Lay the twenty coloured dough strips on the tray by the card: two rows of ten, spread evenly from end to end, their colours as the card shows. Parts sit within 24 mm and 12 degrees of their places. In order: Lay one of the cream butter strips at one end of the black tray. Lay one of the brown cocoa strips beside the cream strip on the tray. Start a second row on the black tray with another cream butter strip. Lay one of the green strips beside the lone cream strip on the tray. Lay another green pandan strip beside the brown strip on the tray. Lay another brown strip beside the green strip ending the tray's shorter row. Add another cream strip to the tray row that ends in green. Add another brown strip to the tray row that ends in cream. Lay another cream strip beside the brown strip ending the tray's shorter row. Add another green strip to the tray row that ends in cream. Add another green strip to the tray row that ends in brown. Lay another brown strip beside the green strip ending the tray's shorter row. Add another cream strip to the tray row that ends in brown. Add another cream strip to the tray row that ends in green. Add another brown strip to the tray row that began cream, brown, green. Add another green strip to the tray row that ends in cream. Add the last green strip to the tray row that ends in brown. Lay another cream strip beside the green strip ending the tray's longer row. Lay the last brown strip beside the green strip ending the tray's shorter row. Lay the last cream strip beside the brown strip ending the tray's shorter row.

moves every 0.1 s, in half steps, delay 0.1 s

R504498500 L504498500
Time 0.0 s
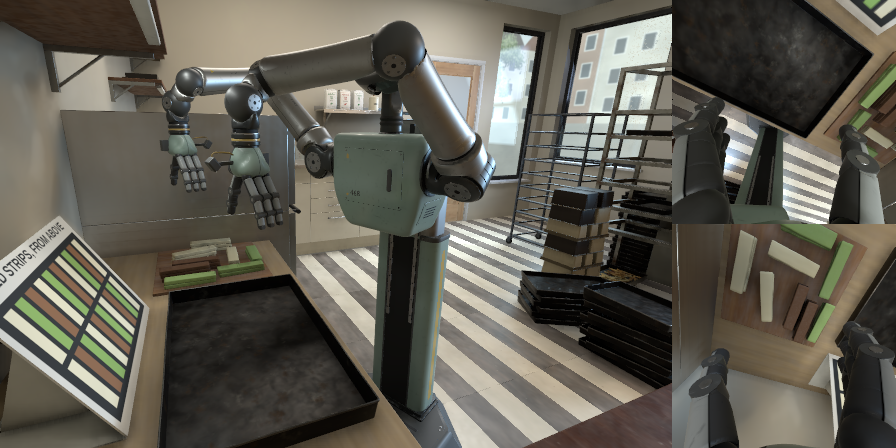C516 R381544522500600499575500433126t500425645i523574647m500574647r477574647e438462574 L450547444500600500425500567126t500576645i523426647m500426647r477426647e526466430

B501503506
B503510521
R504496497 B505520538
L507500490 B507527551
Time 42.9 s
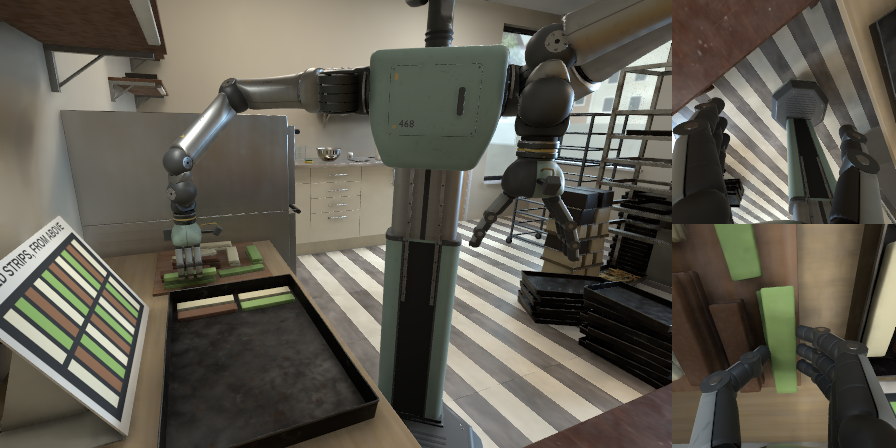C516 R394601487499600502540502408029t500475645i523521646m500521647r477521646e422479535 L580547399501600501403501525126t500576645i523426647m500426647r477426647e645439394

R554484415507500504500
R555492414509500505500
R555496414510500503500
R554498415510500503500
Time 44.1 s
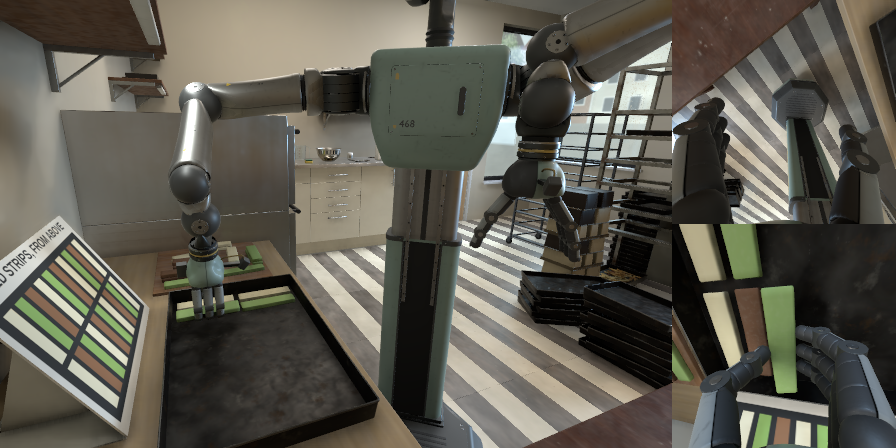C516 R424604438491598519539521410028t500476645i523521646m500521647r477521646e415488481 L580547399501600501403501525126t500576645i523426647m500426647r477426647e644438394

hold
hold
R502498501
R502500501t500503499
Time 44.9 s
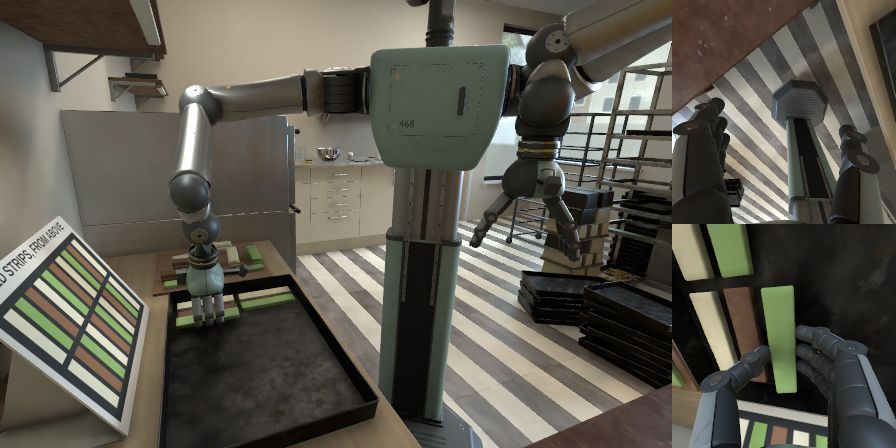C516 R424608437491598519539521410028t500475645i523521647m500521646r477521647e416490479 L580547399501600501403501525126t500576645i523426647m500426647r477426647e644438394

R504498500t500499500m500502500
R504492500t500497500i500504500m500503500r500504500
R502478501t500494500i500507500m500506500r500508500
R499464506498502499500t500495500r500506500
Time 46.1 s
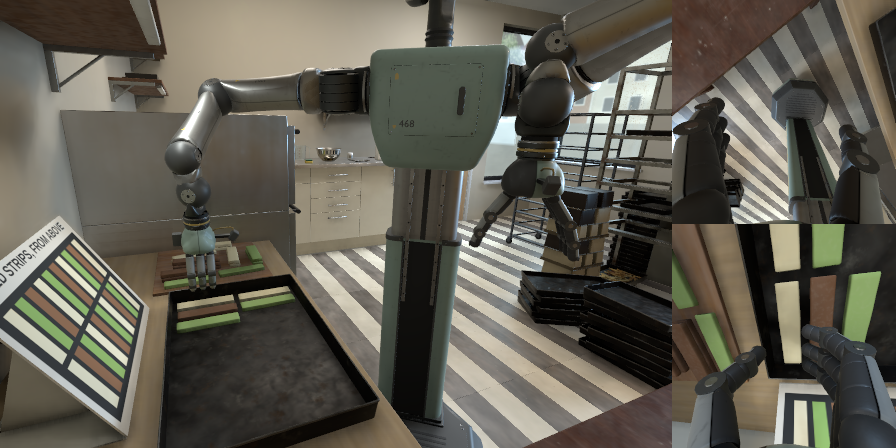C516 R410594466495599511537512408041t500470645i523529647m500529647r477529647e417480521 L580547399501600501403501525126t500576645i523426647m500426647r477426647e644438394

R455498598495502497500e536494592
R457498599494502499500e537492582
R457498599494502499500e536486570
R456500601495502497500e534488562
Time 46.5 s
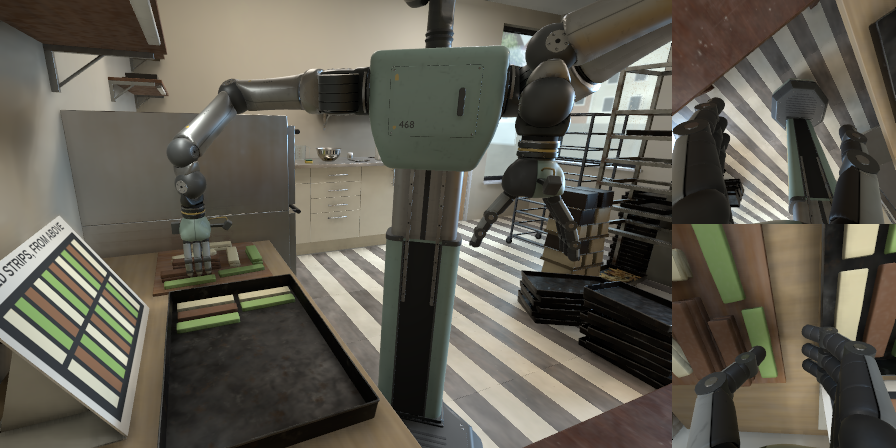C516 R400594487497600507536508407041t500470645i523529647m500529647r477529647e425478540 L580547399501600501403501525126t500576645i523426647m500426647r477426647e645439394

R455498598493502496500e534490553
R457500595494502499500e528490541
R461504586494502499500e521492529
R467508573e513500518
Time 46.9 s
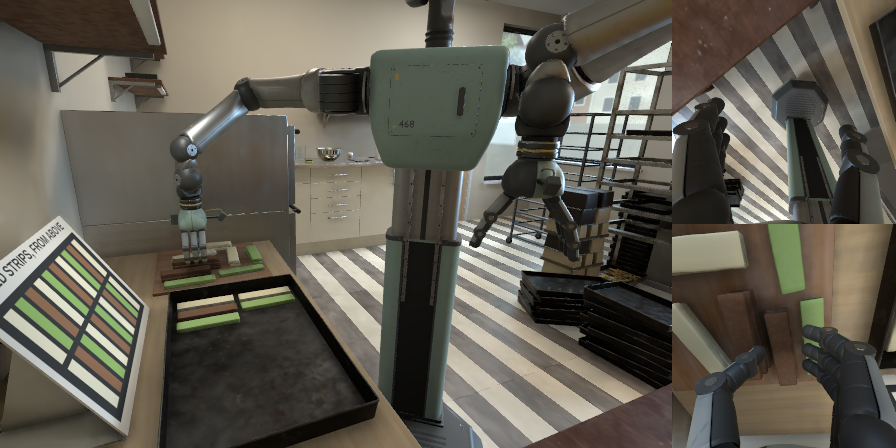C516 R390595508499600502535502406041t500470645i523529647m500529647r477529647e432476550 L580547399501600501403501525126t500576645i523426647m500426647r477426647e644438394

R478512547498502499500e503504508
R492512521
hold
R502500501
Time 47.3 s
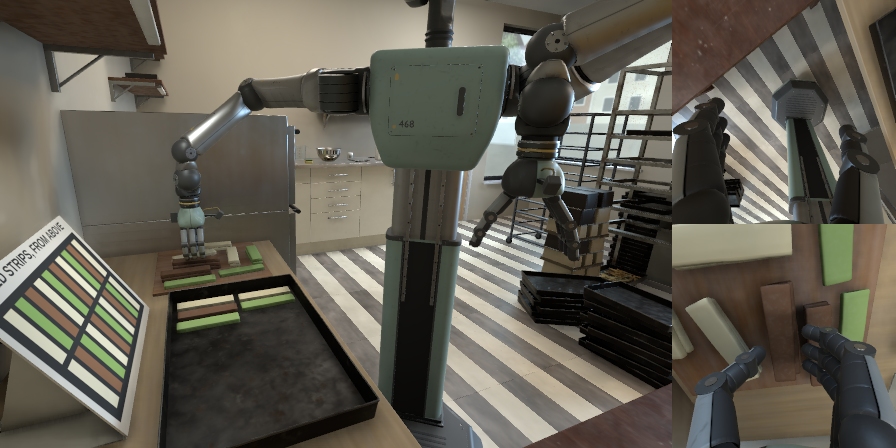C516 R386597517500600500534500406041t500470645i523529647m500529647r477529647e432477550 L580547399501600501403501525126t500576645i523426647m500426647r477426647e645439394

hold
hold
R504512504497498501500t500504500i500496500m500497500r500496500
R504522504t500505500i500495500m500495500r500494500
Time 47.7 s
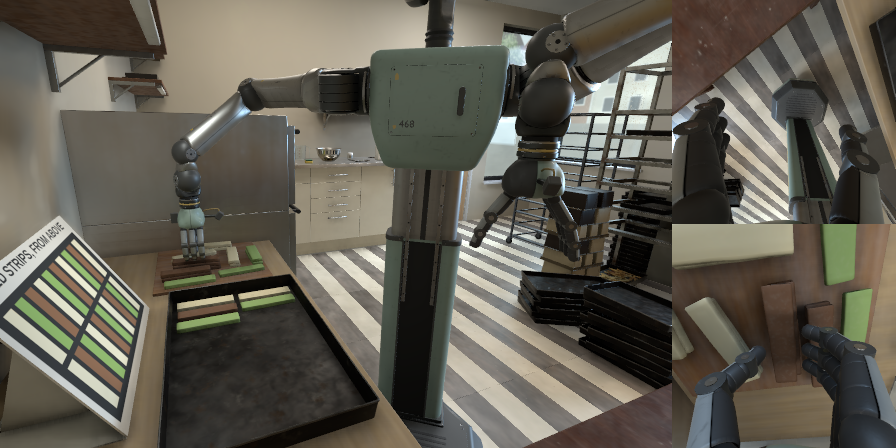C516 R386599517500600500534500406041t500470645i523529647m500528647r477529647e432477550 L580547399501600501403501525126t500576645i523426647m500426647r477426647e645439394

R503520504500498500500t500505500i500495500
R502514501t500505500i500495500m500495500r500494500
R502508501t500505500i500495500m500495500r500494500
Rt500501500i500494500m500495500r500499500
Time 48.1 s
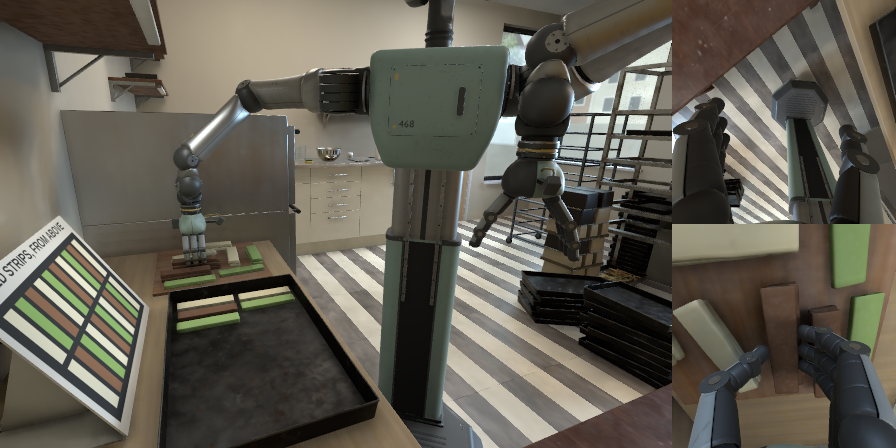C516 R386602517500600500535500406032t500474645i523524647m500524647r477523647e431478549 L580547399501600501403501525126t500576645i523426647m500426647r477426647e645439394

Rt500502499i500499499m500500499r500499499
Rt500506498i500499499m500499499r500498499
hold
Ri500498500
Rm500498500r500497499
R503496499t500504499i500497499
R506486496
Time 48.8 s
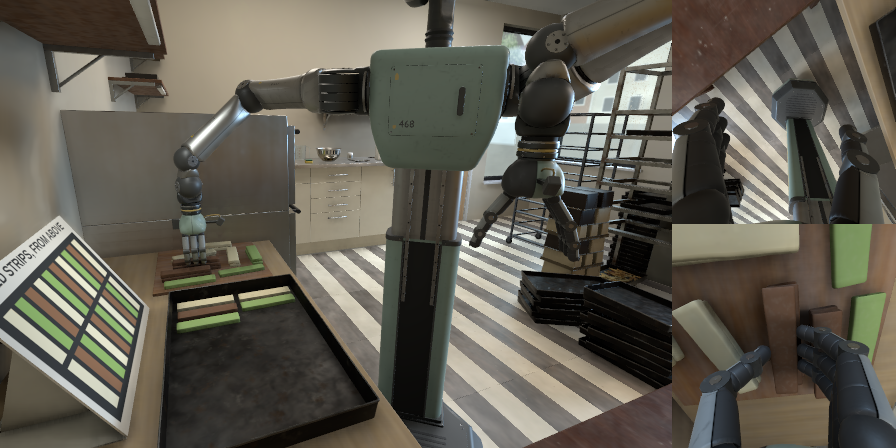C516 R386603517500600500535500406029t500476645i523523647m500523646r477522647e431478549 L580547399501600501403501525126t500576645i523426647m500426647r477426647e645439394

R514474489
R537472472504500502500
R561476450505498503500
R575482435505498503500e500498500
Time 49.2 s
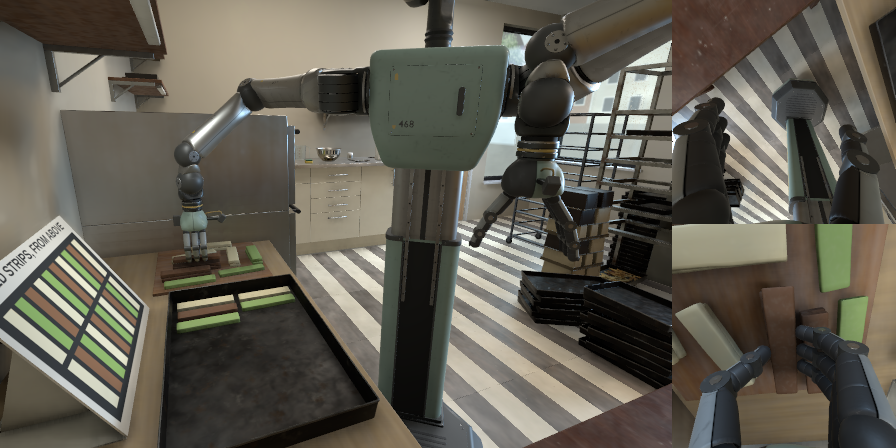C516 R389599514500600501535501406028t500476645i523522646m500522646r477522646e432477550 L580547399501600501403501525126t500576645i523426647m500426647r477426647e645439394

R579490432505500503500e495508493
R579496432505498503500e484510478
R581498433506498501500e472510466
R581498433504498500500
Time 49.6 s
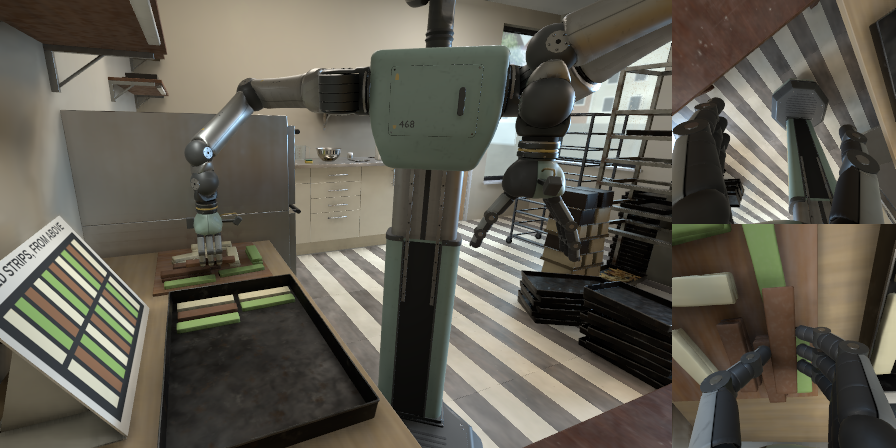C516 R406597500497600505536506407028t500476645i523522646m500522646r477522646e431477549 L580547399501600501403501525126t500576645i523426647m500426647r477426647e645439394

R579496432504498500500
R581496433506498501500
R579498432505500503500
R579498432505500503500
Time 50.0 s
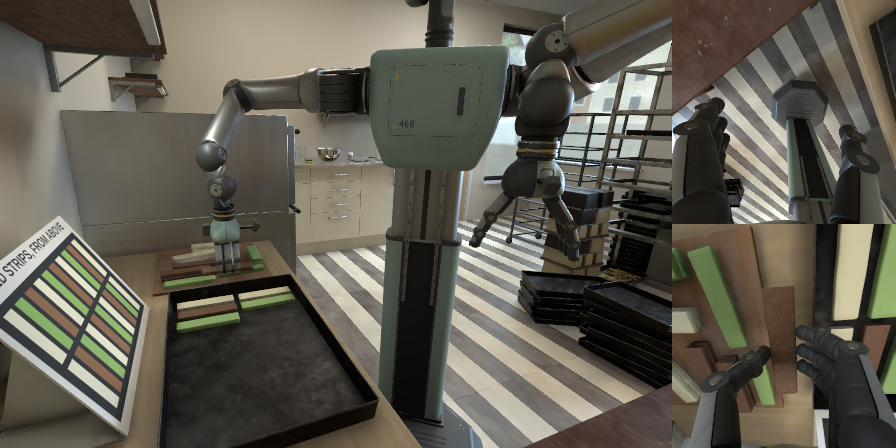C516 R423597485496599510538510408028t500476645i523522646m500522646r477521646e423479536 L580547399501600501403501525126t500576645i523426647m500426647r477426647e644439394

R580498435506498501500
R580500435506498501500
R579502432505498503500
R578506434505500503500e489518353
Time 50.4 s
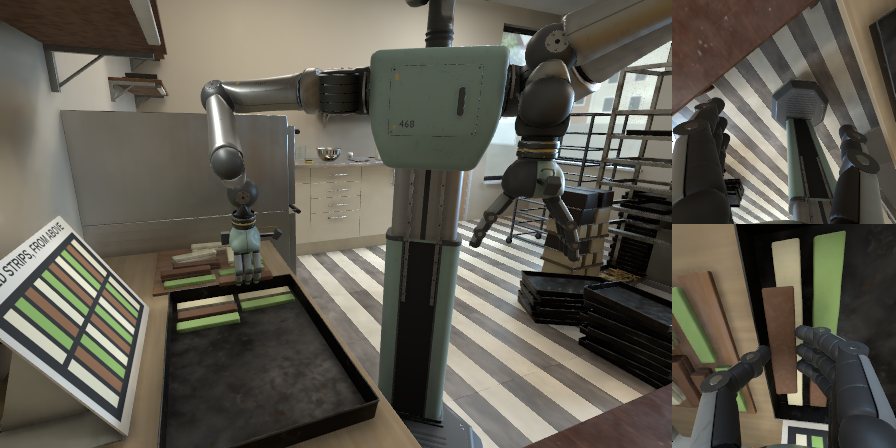C516 R440597470494599514538515409028t500476645i523522646m500522646r477521646e415483512 L580547399501600501403501525126t500576645i523426647m500426647r477426647e644439394

R576512438505500503500
R561520446505498503500
R549530462
R528528480
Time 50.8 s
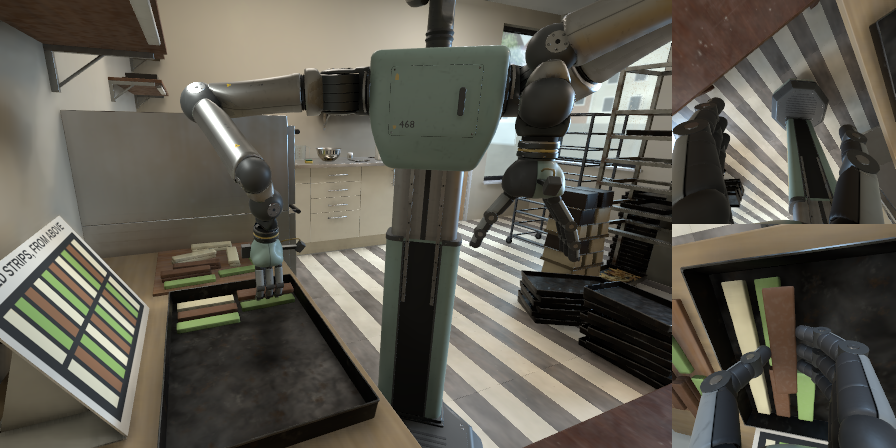C516 R455600456492598518539520410028t500476645i523522646m500522646r477521646e415488482 L580547399501600501403501525126t500576645i523426647m500426647r477426647e644438394

R510522494500500500500
R502512501
hold
hold
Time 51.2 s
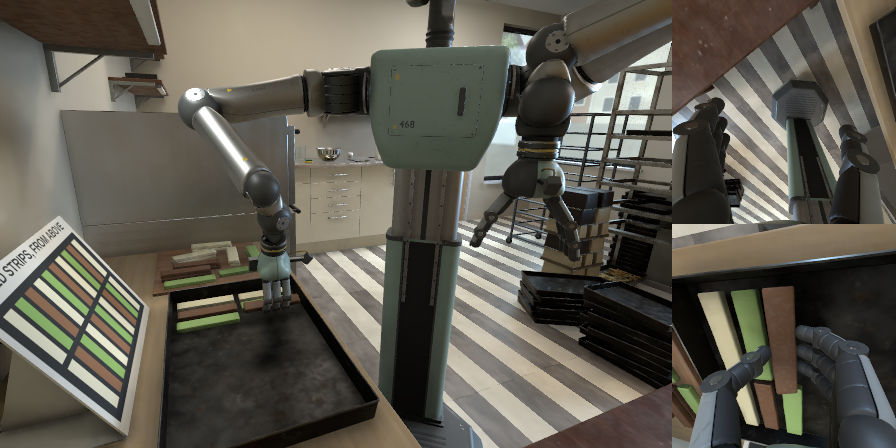C516 R459605453492598519539520410028t500476645i523522646m500522646r477521646e417491474 L580547399501600501403501525126t500576645i523426647m500426647r477426647e645438394

hold
R502510496t500502500i500499500r500499500
R503522495502498501500t500499500i500499500m500499500r500499500
R502518496i500501500m500501500r500501500
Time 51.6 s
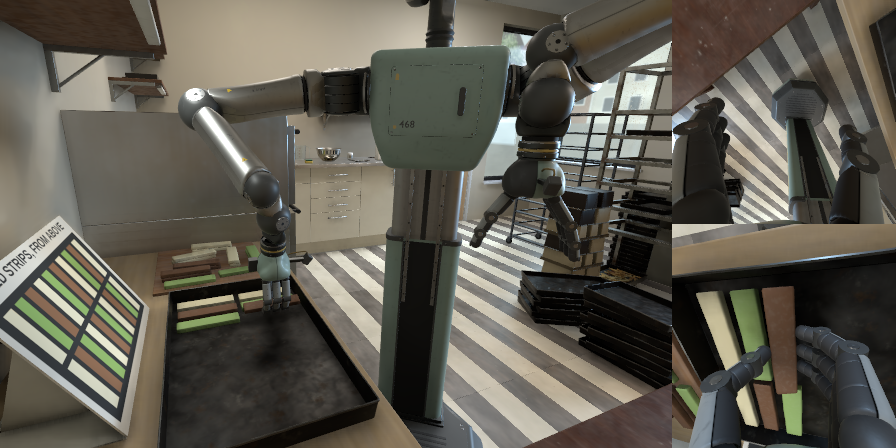C516 R459606453492598518539520410028t500476645i523522646m500522646r477522646e417492474 L580547399501600501403501525126t500576645i523426647m500426647r477426647e645438394

R501508498500500500500t500499500i500501500r500501500
R503500499t500499500i500502500m500502500r500502500
R503492499t500499500i500502500m500502500r500502500
R501478503t500495500i500505500m500506500r500506500
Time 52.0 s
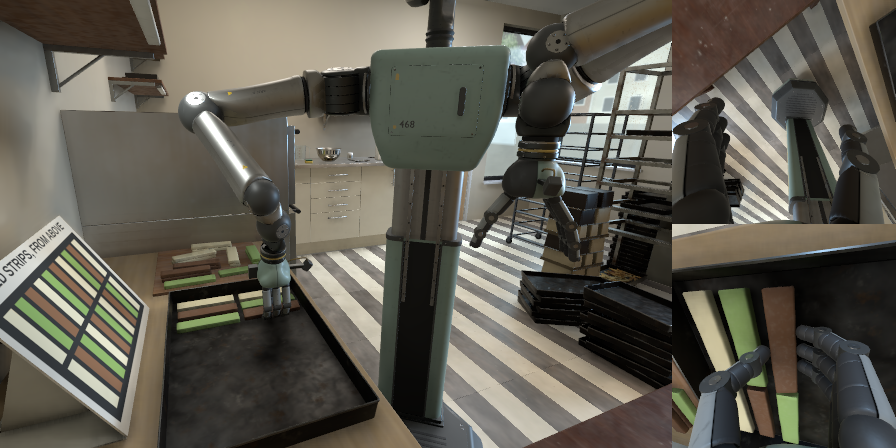C516 R459609452491598519539521411030t500475645i523523646m500523646r477523646e418493472 L580547399501600501403501525126t500576645i523426647m500426647r477426647e644438394

R494464508498498499500t500493500i500507500m500508500r500507500
R474456529496496498500
R451454556497494496500m500504500r500504500
R436466573496494496500i500502500
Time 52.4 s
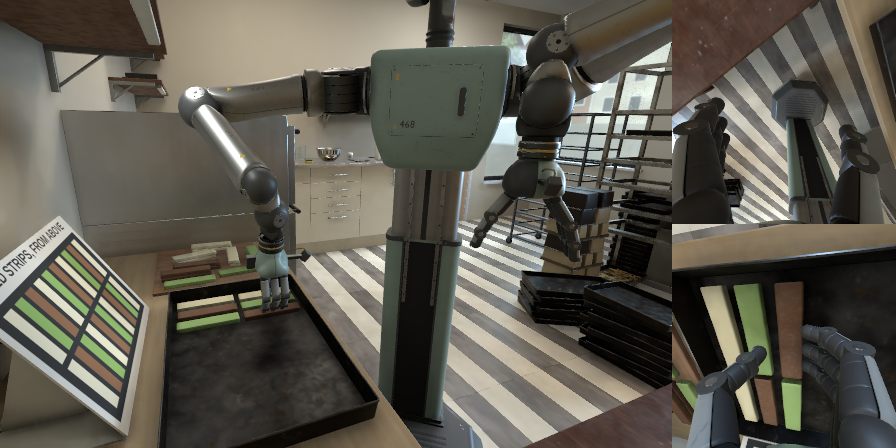C516 R455601456492598518542519411044t500469645i523529647m500530647r477529646e414488487 L580547399501600501403500525126t500576645i523426647m500426647r477426647e645438394

R429480578495494497500
R425490581495492497500
R426496579496492498500
R426498579496494498500e535482630
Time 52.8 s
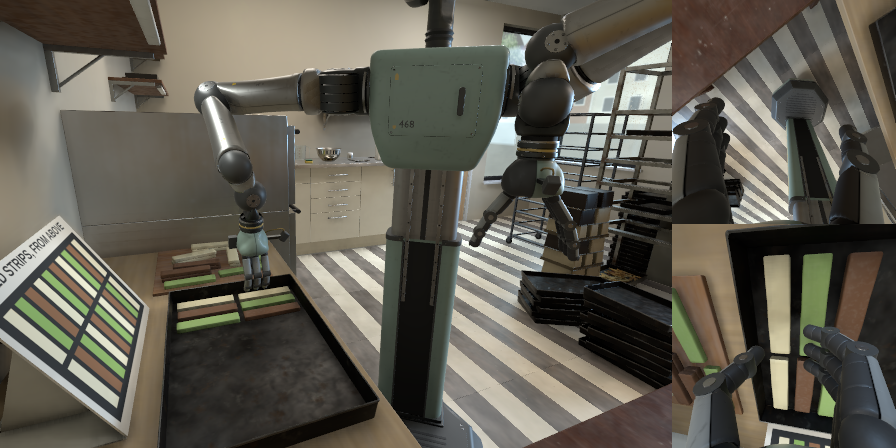C516 R441598471494599514546515413046t500468645i523530647m500531647r477531646e415483512 L580547400501600501403501525126t500576645i523426647m500426647r477426647e645439394

R426498579495492497500e546486622
R426500579495492497500e547486607
R424500583496492500500
R426498579494492499500
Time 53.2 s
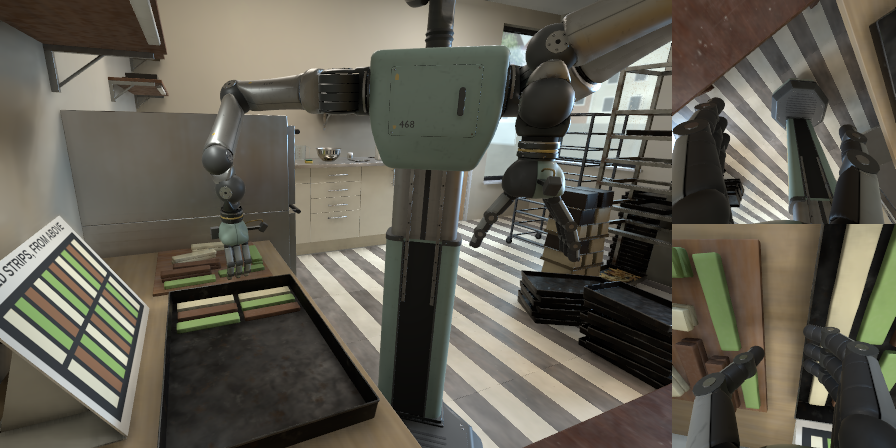C516 R424598488495599511551511415046t500468645i523531647m500531647r477531646e424480539 L580547399501600501403500525126t500576645i523426647m500426647r477426647e645439394

R425498581495492497500
R424498580496492498500e534486544
R427498577496492498500e528494534
R424498580495494497500
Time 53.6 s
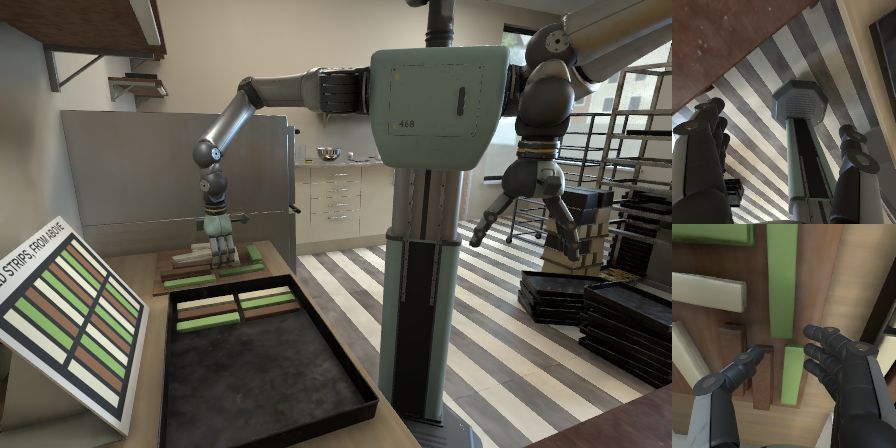C516 R407598506497600507556507417046t500468645i523531647m500531647r477531646e433476551 L580547399501600501403501525126t500576645i523426647m500426647r477426647e644439394

R426498579494494499500
R425500581496492500500
R428500580496492498500e493502492
R435504570496494498500e489510490
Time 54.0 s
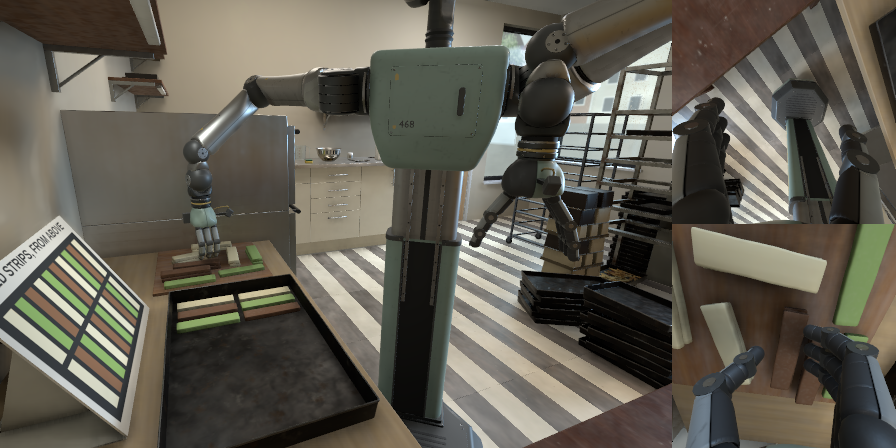C516 R390598523499600502560503420046t500467645i523531647m500531647r477531646e435474554 L580547399501600501403501525126t500576645i523426647m500426647r477426647e645439394

R446508558498496499500
R467512539500496500500
R484512519
R496506507499500502500
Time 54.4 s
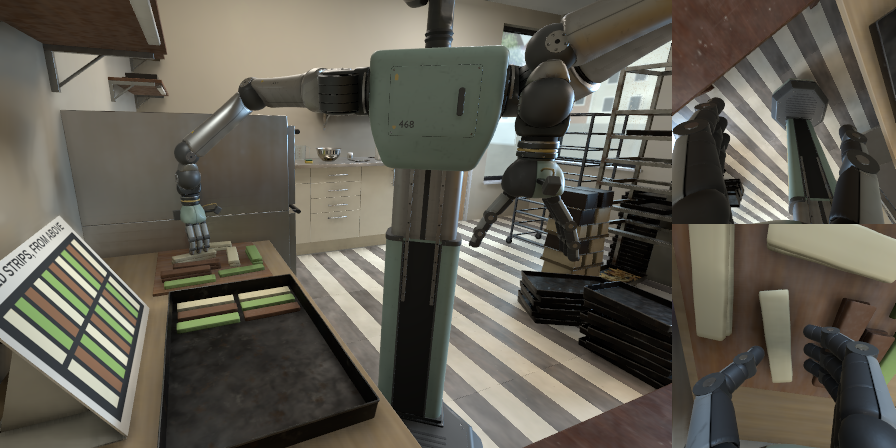C516 R378600536500600500564500423046t500467645i523531647m500531647r477531646e432476551 L580547399501600501403501525126t500576645i523426647m500426647r477426647e645439394

hold
R504498502
R502498501500500500500
hold
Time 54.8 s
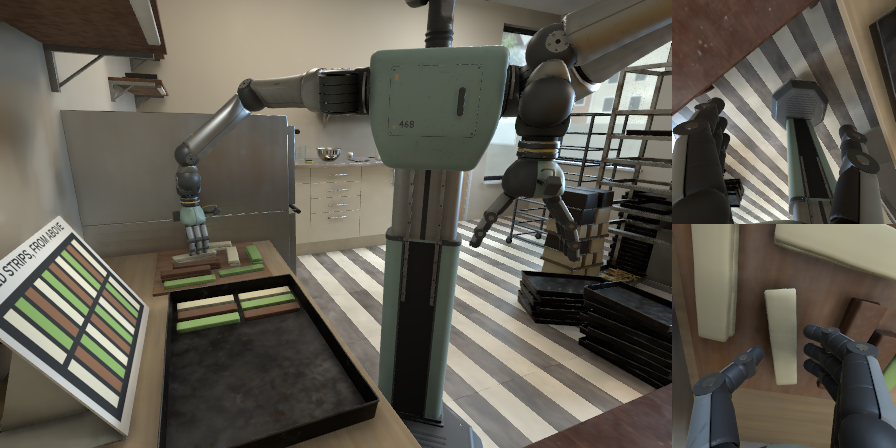C516 R378601536500600500564500423046t500467645i523531647m500531647r477531646e432477550 L580547399501600501403501525126t500576645i523426647m500426647r477426647e645439394

R502502501t500502500i500498500m500498500r500499500
R501510498500502500500t500505500i500495500m500495500r500495500
R499518497500504500500
R500520500t500505500i500495500m500495500r500495500
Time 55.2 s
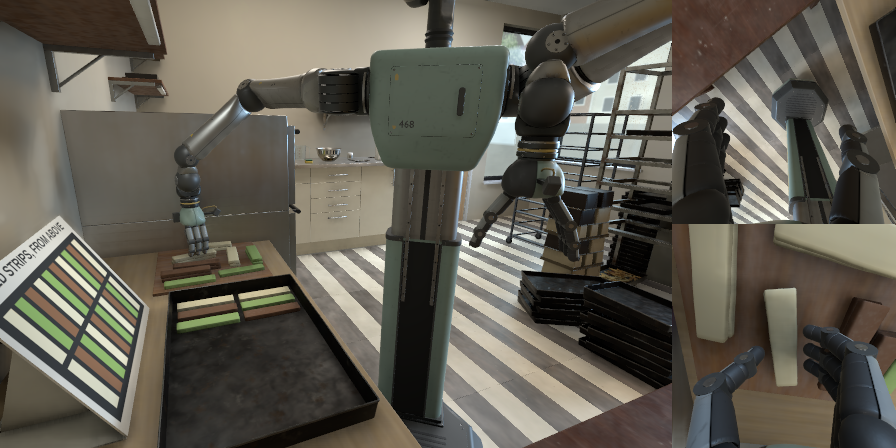C516 R377603536500600500563500422041t500470645i523528647m500528647r477529646e431479549 L580547399501600501403501525126t500576645i523426647m500426647r477426647e645439394

R502516501t500505500i500495500m500495500r500495500
Rt500505500i500495500m500495500r500495500
R504500502t500505500i500495500m500495500r500495500
R504498502t500499500i500501500m500499500r500499500
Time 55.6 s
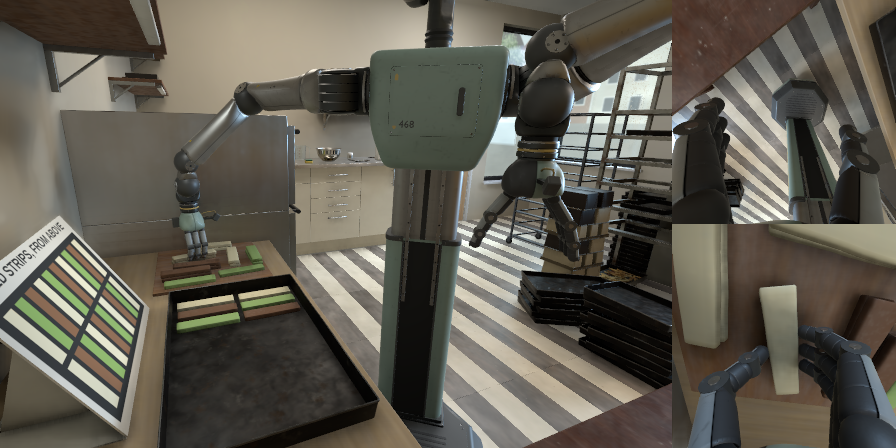C516 R377606536500600500562500422032t500474645i523524647m500524647r477524646e430480548 L580547399501600501403501525126t500576645i523426647m500426647r477426647e645439394

Rt500503499i500499500
Rt500505498i500499499m500499499r500499499
Ri500497499m500498499
Rt500505499
R502494501r500498500
R504482497
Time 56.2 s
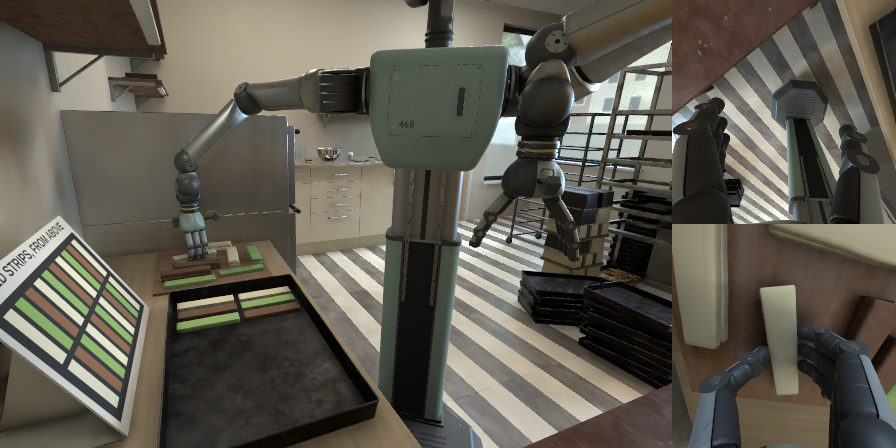C516 R377606536500600500562500422029t500476644i523523646m500523646r477523646e430480548 L580547399501600501403501525126t500576645i523426647m500426647r477426647e645439394

R507470490502502501500
R521464463502504501500
R533462434504506502500
R542472416504506502500e505498507
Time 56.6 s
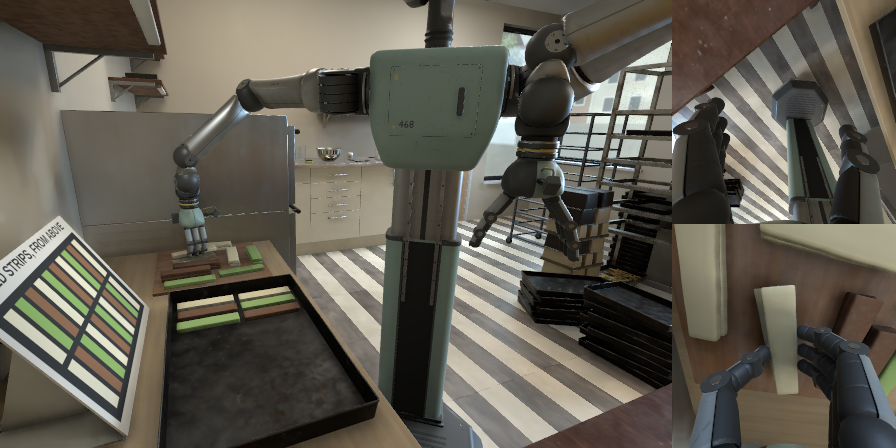C516 R379601532500600501561501421029t500476645i523522646m500523646r477523647e431477550 L580547399501600501403501525126t500576645i523426647m500426647r477426647e645439394

R546484409504506502500
R545492406503506504500
R546496405505506503500
R548498405504506502500
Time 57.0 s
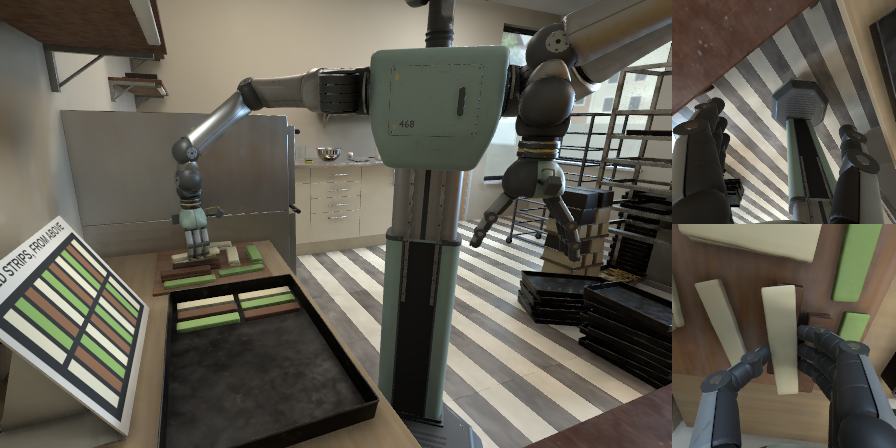C516 R389597510497600505557505418028t500476645i523522646m500523646r477523647e430477547 L580547399501600501403501525126t500576645i523426647m500426647r477426647e645439394

R547498407504506502500
R548498405504506502500
R548498405504506502500
R548498405504506502500m500497500r500497500
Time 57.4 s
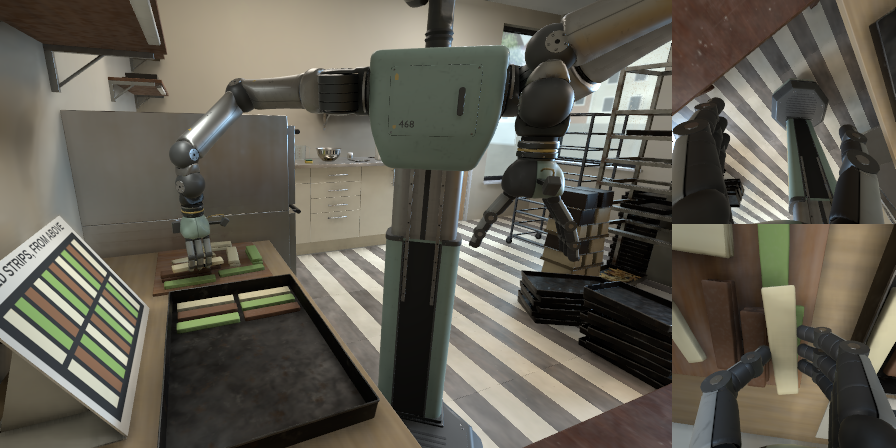C516 R398597492496600508553508416028t500477645i523522646m500523646r477523647e425478539 L580547399501600501403501525126t500576645i523426647m500426647r477426647e645439394

R546498409504506502500
R547496407505506503500
R548496405505506503500
R547498407504506502500
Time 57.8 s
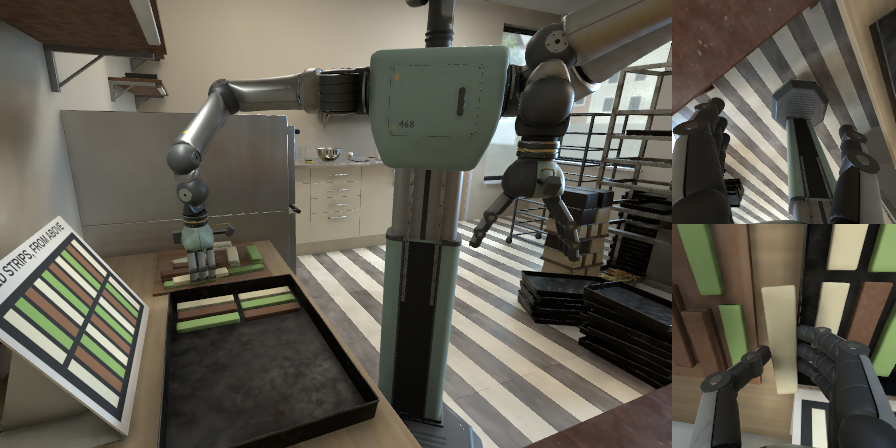C516 R408597471495599511549512414028t500477645i523522646m500522647r477522647e417481522 L580547399501600501403501525126t500576645i523426647m500426647r477426647e645439394

R547498407504506502500
R546498409505506503500e490506383
R546500405504506504500
R543504407503506504500
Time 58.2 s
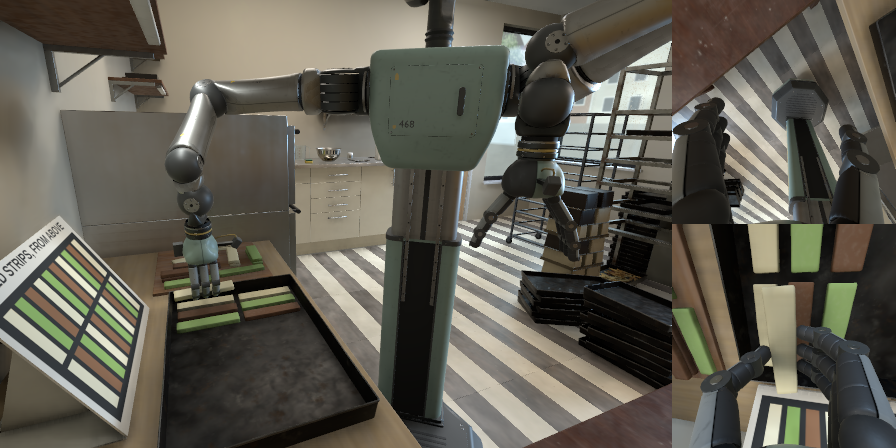C516 R419597447493599515544517412028t500477645i523522646m500522647r477522647e414483492 L580547399501600501403501525126t500576645i523426647m500426647r477426647e644438394

R545512411504506502500
R538522425504506502500
R530530446503504504500
R517528471
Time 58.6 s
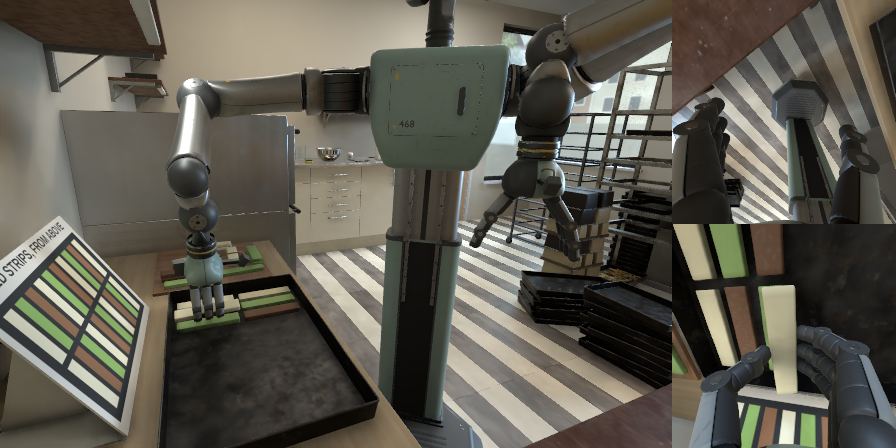C516 R427600431493598518540520411028t500477645i523522646m500522647r477522647e416486475 L580547399501600501403501525126t500576645i523426647m500426647r477426647e644438394

R507520490
R502510501
hold
R502498501
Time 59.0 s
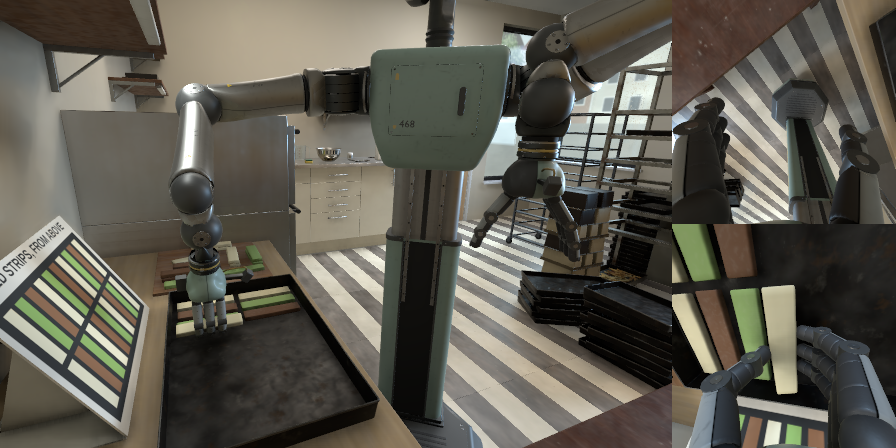C516 R429605427492598519539521410028t500477645i523522646m500522647r477522647e419489469 L580547399501600501403501525126t500576645i523426647m500426647r477426647e644438394

Ri500498500r500497498
R502500501r500498499
R500508500500502500500t500501500i500499500m500499500r500499500
R500518500t500499500i500501500m500501500r500501501
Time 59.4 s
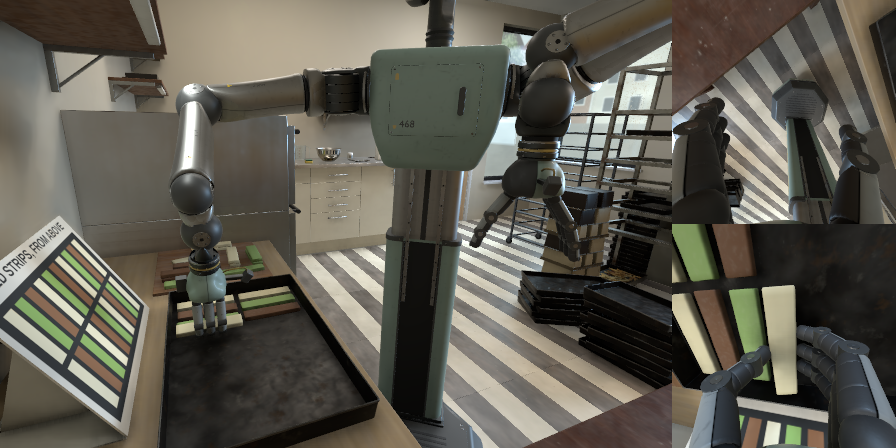C516 R429606426492598519539520410027t500476645i523522646m500522647r477521646e419490468 L580547399501600501403501525126t500576645i523426647m500426647r477426647e644438394

R502516501
R502508501t500499500i500502500m500502500r500501500
R503498499t500499500r500502500
R503492499t500497500i500503500m500503500r500505500
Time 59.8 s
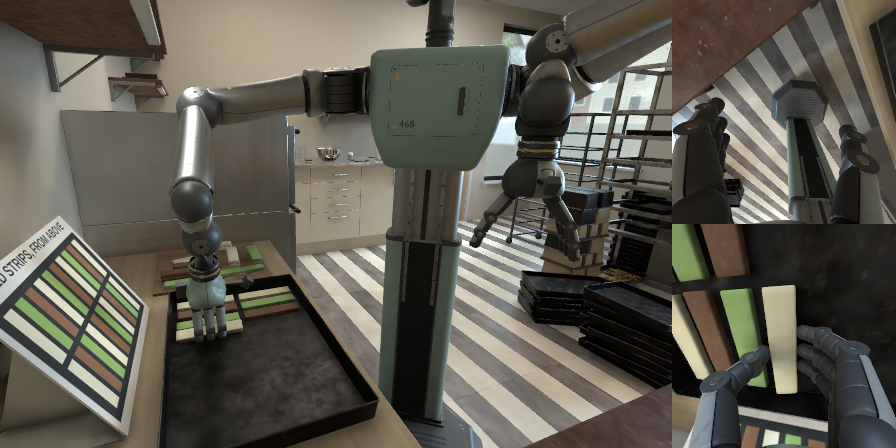C516 R429609426492598519539521410030t500475645i523523647m500523647r477522647e419491467 L580547399501600501403501525126t500576645i523426647m500426647r477426647e644438394

R502480501t500493500i500505500m500506500r500508500
R498466508t500495500r500506500e494478508
R483456534496498498500
R467454560495498497500r500501500
